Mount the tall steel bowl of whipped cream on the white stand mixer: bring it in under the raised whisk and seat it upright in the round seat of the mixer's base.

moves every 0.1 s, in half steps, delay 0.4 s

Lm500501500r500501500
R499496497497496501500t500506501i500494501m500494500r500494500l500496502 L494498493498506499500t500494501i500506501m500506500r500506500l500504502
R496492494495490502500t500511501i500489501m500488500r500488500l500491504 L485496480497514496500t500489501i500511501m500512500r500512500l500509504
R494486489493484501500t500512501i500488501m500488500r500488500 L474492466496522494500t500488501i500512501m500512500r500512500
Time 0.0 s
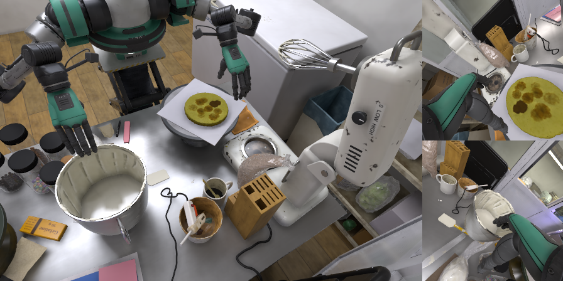C552 R426649363501600500550499413096t515488623i521606624m504606625r487607622l472604602e349650408 L529651424500600500450500587096t515512623i521394624m504394625r488393622l472396602e551640514

R493482486490480502500t500512500i500488500m500488500r500488500 L465490453495530491500t500487500i500512500m500512500r500512500l500504502
R492480483488476503500t500512500i500489500m500488500r500488500l501495503 L461488446493534490500t500488500i500511500m500512500r500512500l501506503
R491480481486474502500t500507500i500496500m500493500r500494500l501492503 L459488446493536490500t500493500i500505500m500507500r500506500l501509503
R490482478486472502500t500512500i500495500r500494500l500490502 L459488446493536490500t500488500i500505500r500506500l500511502
R491484478486472502500t500502500i500498500m500498500r500498500l500494501 L457488445493536492500t500498500i500502500m500502500r500502500l500504501
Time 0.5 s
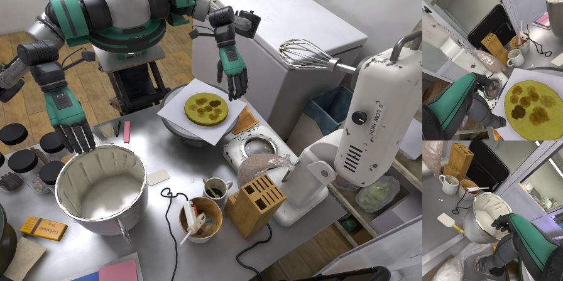C552 R425646360500600495559496419075t515502624i521591626m504592625r488593622l472596606e348649409 L524650417504600497464504593075t515498624i521409626m504408625r488408622l472404606e550641508

R491488476488472503500t500502500i500496500m500496500r500497500l500496500 L457488445491538491500t500494500i500503500m500503500r500503500l500503500
R490492475486472502500t501510499i500494500m500496500r500498500 L459488446492538489500t501480497i500512499m500509499
R490492473486472502500t502525496i500487499m500493499 L460488444493536490500t500497500i500502500m500501500
R490496473486472502500t500504500i500497500m500498500 L458488443493536492500t500507500m500499500
R490498473486472502500t499489501i500504500m500501500 L457488445493538492500m500498500e481490460
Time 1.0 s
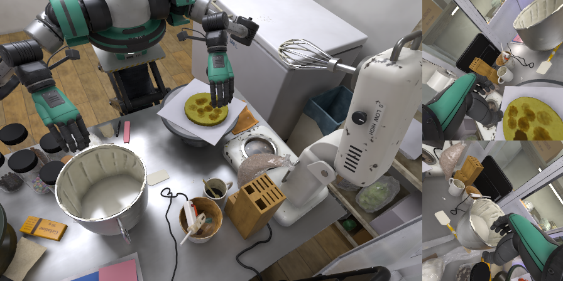C552 R423642355500599483575489435056t515513624i521584626m504584625r488584622l472586609e346648409 L515647404510599490493511599056t515487625i521417626m504416625r488416622l472414609e547641498

R489498473486472502500i500507500 L459488446492538489500
R489496473486472502500 L461488446492536489500
R489496471485472504500 L459486446491536491500
R489496471485472504500 L460488444493536492500
R489496473486472502500 L460488444493538490500
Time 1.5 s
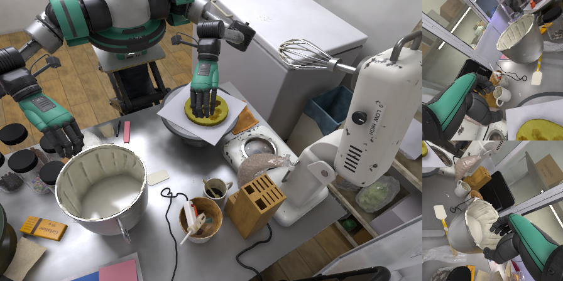C552 R421641347503596471589484458047t515518624i521579626m504580625r488582622l473584609e344648410 L504644388513597480528515595053t515487624i521419626m504419625r488418622l473416609e541640487

R489498473486472502500 L462488445493538490500
R489498473488472503500 L459488446491536491500
R490498473487474505500 L461488446491536491500
R490496473485474504500 L461488446492536489500
R490498473486474502500 L461486446493536490500
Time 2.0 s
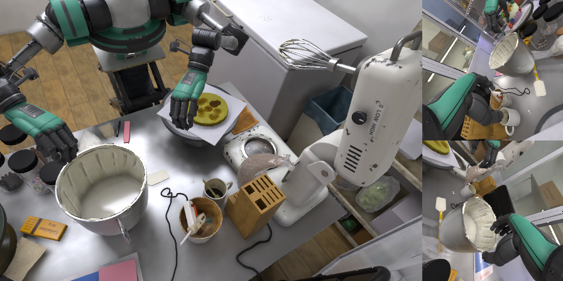C552 R418640339509591460597483484054t515512625i521581625m504581625r488582622l473584609e345648410 L494641373514595470559516579054t515488624i521419626m504419625r488418622l473416609e533637475

R490498475488476503500 L463486447493536490500
R490498478490478502500 L468488454493530492500
R492498483490482502500 L476492462494524495500e450464474
R498498490493488501500 L486494478495516496500e469470486
L495496491
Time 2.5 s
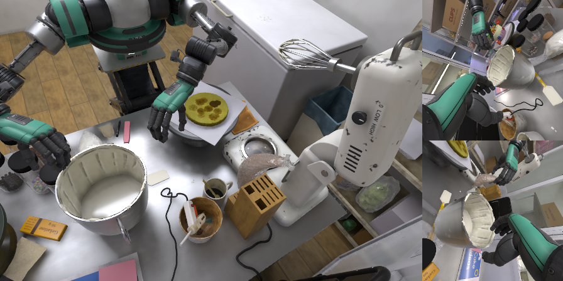C552 R416640331518586452598486512054t515512625i521581625m504581625r488582622l473584609e350647407 L482638357509591460584514552054t515488624i521419626m504419625r488418622l473416609e517630460

R500498500
hold
hold
hold
R501512498494502499500t500505500i500497500m500497500r500497500l500496500 L491508491495502497500t500495500i500503500m500503500r500503500l500503500
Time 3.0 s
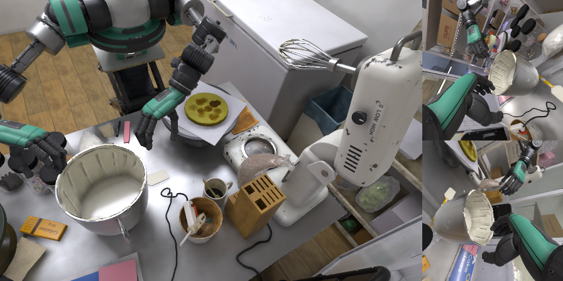C552 R415639328521584450597488522054t515512625i521581625m504581625r488582622l473584609e352647405 L478637351507590456590513541054t515488624i521419626m504419625r488418622l473416609e509624457

R504526497489502499500t500510500i500491500m500491500r500491500l500490500 L480520482487506494500t500490500i500509500m500508500r500509500l500509500e497502496
R506536496487500499500t500513500i500488500m500488500r500488500l500487500 L467530471482510492500t500487500i500512500m500512500r500512500l500512500e495502497
R504540495488500497500t500511500i500488500m500488500r500488500l500489500 L465534466478512490500t500489500i500512500m500511500r500512500l500511500e491502496
R504548495490500498500t500504499i500498500m500499500r500494500l500496500 L462542464477512492500t500495500i500506500m500504500r500505500l500504500e486506493
R504550497492500498500t501517495i500492498m500496499r500496500l500497500 L467548467479510492500t500498500i500504500m500504500r500504500l500504500e486508493
R503552499t500502500i500498500m500497500l500499500 L479558479485508495500t500501500m500499500l500502500e495514496
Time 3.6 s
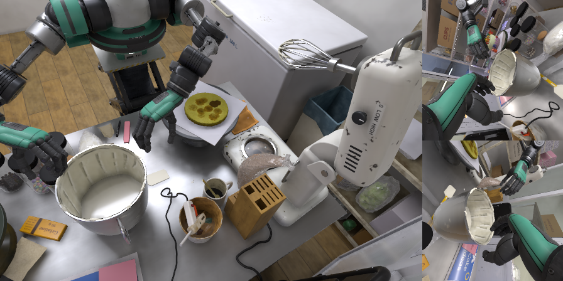C552 R415642328521582446597489521046t515517625i521577625m504578625r488578622l473579609e351648407 L477639349508588453591512539046t515484624i521423626m504422625r488421622l473420609e509625456

R502550501t501510498i500493499m500495499 L491566491t500492498i500506498m500503499e505516503
R502544501t500494502i500502501m500499500 L499566497t500499500i500501500m500502500r500501500e509516504
R502538501t501506498i500497499m500498499 L500560500t500494499i500503499m500501500e507514503
R499532502t499494502i500502501m500500501 L502548501t501487496i500506498m500503499e505512503
R499524502 L502532501t500501500i500498500m500500501
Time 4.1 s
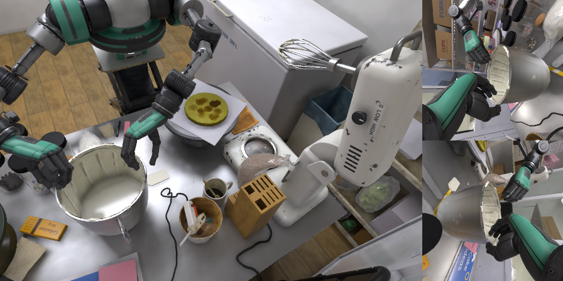C552 R416654327522577440597489522016t515534622i521564624m504567625r488566622l473568609e347655412 L468650341509577437595511528026t515474624i521434626m504433625r488433622l473432609e506626455

R499514502m500501501 L499518502t499506502m500500501
L499506502
Rt500499500
hold
Rt500504500i500497500m500497500r500497500l500497500 Lt500496500i500501501m500503500r500503500l500503500
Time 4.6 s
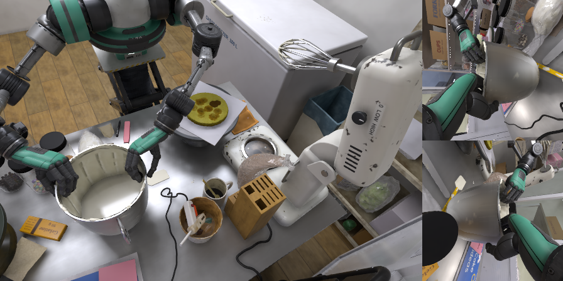C552 R416664327522577440597489522019t515531624i521565625m504565625r488566622l473568609e346659414 L468664340509577437596511527011t516463622i521440624m504435624r488434622l473432609e507630456

Rt500506500i500494500m500495500r500495500l500495500 Lt500494500i500504501m500505500r500505500l500505500
Ri500494500m500495500r500494500l500495500 Lt500494500i500505500m500505500r500505500l500505500
Rt500505500i500494500m500494500r500494500l500495500 Lt500495500i500507500m500506500r500505500l500505500
Rt500505500i500494500m500495500r500494500l500495500 Lt500495500i500507500m500505500r500505500l500505500
Rt500505500i500494500m500494500r500500499l500495500 Lt500495500i500506500m500506500r500505500l500505500
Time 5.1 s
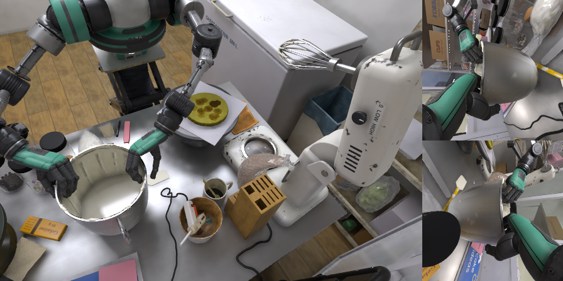C552 R416665327522577440597489522018t515530625i521563626m504564626r488564622l472567609e346659415 L468665340509577437596511527020t515470625i521435626m504436626r488436622l473433609e507630456

Rt500505499i500493499m500500499l500501500 Lt500495499i500501499m500506499r500506500l500506500
Rt500505500i500498499r500501499 Lt500495500m500501499r500501500l500500499
R496500498t501508497i499493497m500495498r500499500l501498500 Lt501496499i500505499m500502499r500502499l500502499
Rt503522490i499485494m500490497r500497499l500498500 Lt502482492i499513496m500506497r500504498l501502499
Rt505533481i498477490m501486495r501495498l500497499 Lt504470484i499520492m501511495r501506497l501502500
